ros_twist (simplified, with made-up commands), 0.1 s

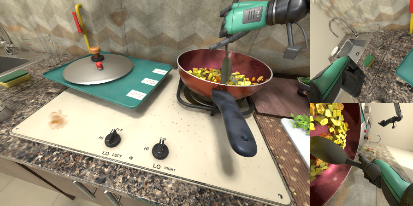R 713 -231 191, 88 3 -48, -4 100 0, 0, tips 63 97 78, 23 46 56, 5 45 53, -12 43 49, -29 44 64. L 617 517 196, -2 0 -100, -71 -70 2, 0, tips 21 -44 81, 18 -48 124, 6 -44 74, -10 -40 66, -22 -38 60. Base. Head 0 24. Camera 218 0 304, 76 0 -65, 0 -100 0

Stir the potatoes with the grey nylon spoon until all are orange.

right_twist: {linear: {x: -0.019, y: 0.081, z: 0.009}, angular: {x: 0.01, y: -0.08, z: -0.01}}
right_gripper: {position: 0.000}
right_thumb: {thumb_x: 0.000, thumb_y: 0.000, thumb_z: 0.000}
right_index: {index_x: 0.000, index_y: 0.000, index_z: 0.000}
right_middle: {middle_x: 0.000, middle_y: 0.000, middle_z: 0.000}
right_ring: {ring_x: 0.000, ring_y: 0.000, ring_z: 0.000}
right_little: {little_x: 0.000, little_y: 0.000, little_z: 0.000}
left_twist: {linear: {x: 0.000, y: 0.000, z: 0.000}, angular: {x: 0.00, y: 0.00, z: 0.00}}
left_gripper: {position: 0.000}
left_thumb: {thumb_x: 0.000, thumb_y: 0.000, thumb_z: 0.000}
left_index: {index_x: 0.000, index_y: 0.000, index_z: 0.000}
left_middle: {middle_x: 0.000, middle_y: 0.000, middle_z: 0.000}
left_ring: {ring_x: 0.000, ring_y: 0.000, ring_z: 0.000}
left_little: {little_x: 0.000, little_y: 0.000, little_z: 0.000}
cmd_vel: {linear: {x: 0.000, y: 0.000}, angular: {z: 0.00}}
head: {pan: 0.00, tilt: 0.00}
